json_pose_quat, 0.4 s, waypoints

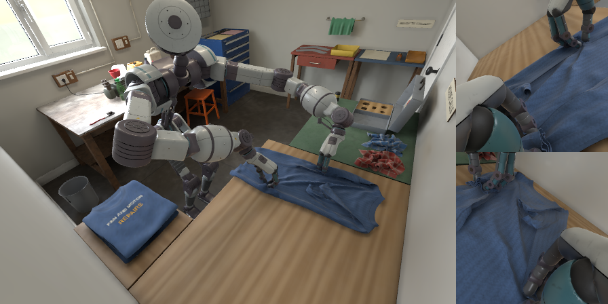R 695 -89 23, 5 1 -100, 99 9 5, 8, tips 23 47 151, 29 73 153, 6 77 153. L 878 140 31, 1 -12 -99, -10 99 -12, 9, tips 22 -46 151, 30 -74 152, 6 -77 153. Base. Camera 1018 -730 797, -51 59 -63, 80 60 -8
{"right": {"position": [0.695, -0.089, 0.023], "rotation": [0.015, 0.675, 0.737, 0.020], "gripper": 0.008, "thumb": [0.023, 0.047, 0.151], "index": [0.029, 0.073, 0.153], "middle": [0.006, 0.077, 0.153]}, "left": {"position": [0.878, 0.140, 0.031], "rotation": [0.002, -0.051, 0.997, -0.059], "gripper": 0.009, "thumb": [0.022, -0.046, 0.151], "index": [0.030, -0.074, 0.152], "middle": [0.006, -0.077, 0.153]}, "base": [0.000, 0.000, 0.000]}

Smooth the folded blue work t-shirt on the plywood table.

{"right": {"gripper": 0.000, "thumb": [0.023, 0.052, 0.150], "index": [0.029, 0.068, 0.152], "middle": [0.006, 0.073, 0.152]}, "left": {"gripper": 0.002, "thumb": [0.022, -0.050, 0.150], "index": [0.029, -0.071, 0.153], "middle": [0.006, -0.074, 0.153]}}
